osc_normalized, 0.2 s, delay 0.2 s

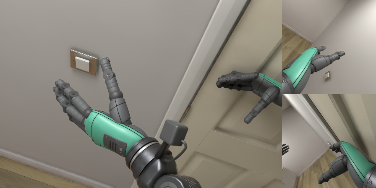R 431 51 1317, -24 93 -27, 97 25 3, 96, tips 15 -12 123, 21 106 124, 4 106 125, -13 107 122, -28 104 102. L 396 379 1459, 96 -21 -20, -19 -98 10, 65, tips 79 -55 104, 25 -131 110, 4 -138 115, -14 -128 112, -32 -108 100. Camera 85 465 1915, 52 -25 -82, -19 -97 17

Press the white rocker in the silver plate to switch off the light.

[0.000, 0.000, 0.000, 0.000, 0.000, 0.000, -1.00, 0.000, 0.000, 0.000, 0.000, 0.000, 0.000, 0.000, 0.000, 0.000, 0.000, 0.000, 0.000, 0.000, 0.000, 0.000, 0.000, 0.000, 0.000, 0.000, 0.000, 0.000, 0.43, -0.010, 0.013, 0.025, 0.005, 0.023, 0.024, 0.003, 0.101, 0.067, -0.001, 0.038, 0.032, 0.000, 0.011, 0.012]
